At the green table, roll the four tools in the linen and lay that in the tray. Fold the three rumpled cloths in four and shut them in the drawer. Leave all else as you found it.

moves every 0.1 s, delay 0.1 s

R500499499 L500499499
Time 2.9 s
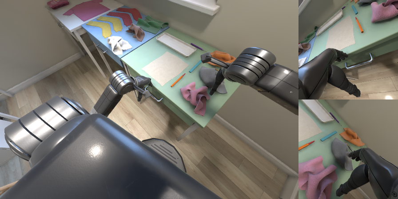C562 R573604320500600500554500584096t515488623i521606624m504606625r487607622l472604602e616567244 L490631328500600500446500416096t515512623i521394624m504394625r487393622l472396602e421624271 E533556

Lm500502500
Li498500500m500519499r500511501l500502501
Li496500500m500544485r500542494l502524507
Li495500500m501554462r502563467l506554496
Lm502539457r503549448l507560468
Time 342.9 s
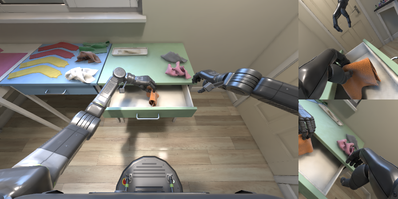C555 R569607344494598521474479594045t515517624i521577625m504577625r488578621l472580609e635559256 L507636356550587500413550499005t516459622i521438626m503439625r487444622l472443609e438608287 E500548

R505496503 L499503500
hold
R499499499
hold
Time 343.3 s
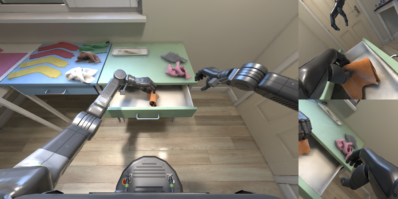C555 R571606345494598520474479594045t515517624i521577625m504577625r488578621l472580609e636559256 L507638356550587500413550499005t516459622i521438626m503439625r487444622l472443609e438608287 E500548

hold
hold
hold
R498499499 L498499499
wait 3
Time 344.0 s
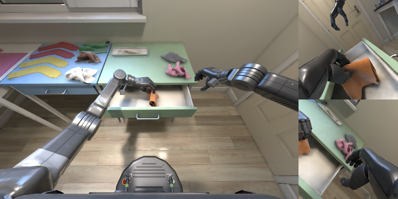C555 R571606345494598520474479594045t515517624i521577625m504577625r488578621l472580609e636559256 L507638356549587500413549499005t516459622i521438626m503439625r487444622l472443609e438608287 E500548

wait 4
L495500500
L491503500
L486505499
L483507498
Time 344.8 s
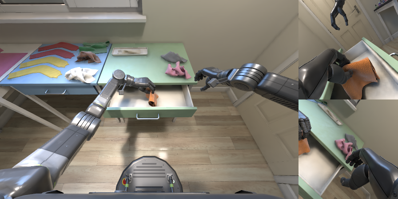C555 R571606345494598520474479594045t515517624i521577625m504577625r488578621l472580609e636559256 L504639356549587500413549499005t516459622i521438626m503439625r487444622l472443609e437608286 E500548

L481507499501500500500
L481507499
L482507499500500501500
L482508499
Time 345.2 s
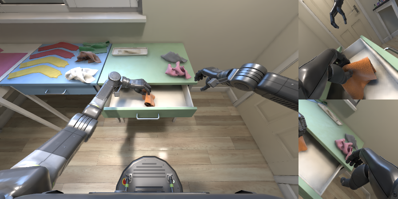C555 R571606345494598520474479594045t515517624i521577625m504577625r488578621l472580609e636559256 L497643356549587501413549499005t516459623i521438626m503439625r487444622l472443609e434608285 E500548

L482508499500500501500
L481508499500500501500
L481507499
L481507499500500501500
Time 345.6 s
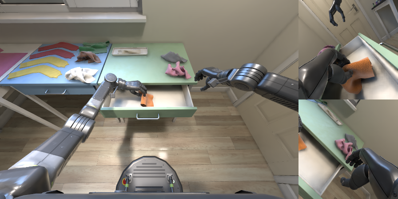C555 R571606345494598520474479594045t515517624i521577625m504577625r488578621l472580609e636559256 L490646356548588501412548499005t516459623i521438626m503439625r487444622l472443609e431608284 E500548

L482507499
L482508499500500501500
L482508500500500501500
L482507500500500502500
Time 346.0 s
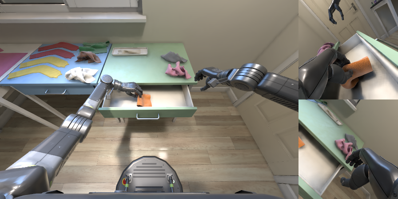C555 R571606345494598520474479594045t515517624i521577625m504577625r488578621l472580609e636559256 L483650356546589500411546499005t516459623i521439626m503439625r487444622l472443609e429608284 E500548

L482507499
L482508499
L484508499500500501500
L487506499
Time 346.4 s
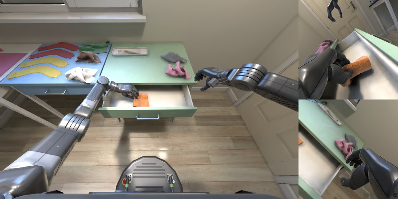C555 R571606345494598520474479594045t515517624i521577625m504577625r488578621l472580609e636559256 L476653356545589500411545499005t516459623i521439626m504439625r487444622l472443609e427607285 E500548

L490504499
L493503500
L496501500
hold
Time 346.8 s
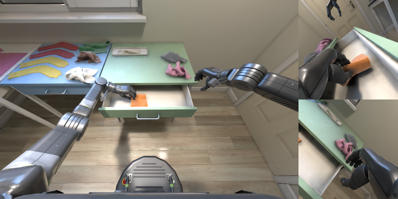C555 R571606345494598520474479594045t515517624i521577625m504577625r488578621l472580609e636559256 L473655356544590500410544499005t516459623i521439626m504439625r487444622l472443609e427606285 E500548

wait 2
L498500499
L496501499501500501500
L495502499
L495503499t501486494
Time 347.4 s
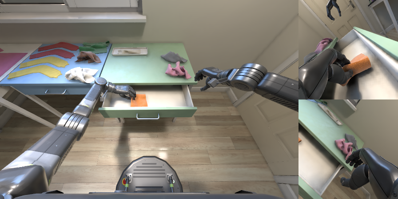C555 R571606345494598520474479594045t515517624i521577625m504577625r488578621l472580609e636559256 L472656356544590501410544500005t516459623i521439626m504439625r487444622l472443609e426606285 E500548

L495503499
L495502499
L495502499500500501500
L494503499
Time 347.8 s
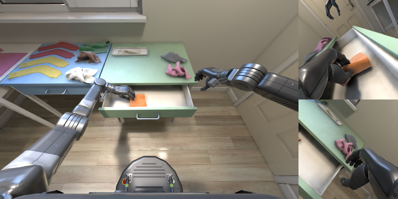C555 R571606345494598520474479594045t515517624i521577625m504577625r488578621l472580609e636559256 L470657356544590501410544500005t516459623i521439626m504439625r487444622l472443609e426606285 E500548

L494503499
L494503499
L495502499
L495502499
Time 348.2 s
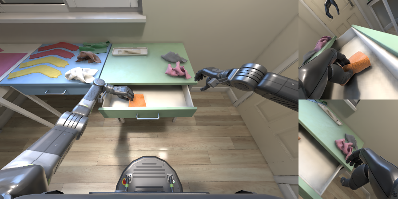C555 R571606345494598520474479594045t515517624i521577625m504577625r488578621l472580609e636559256 L468659356543590501410543499005t516459623i521439626m504439625r487444622l472443609e426605286 E500548

L495502499500501501500
L494503499
L495503499
L494503499
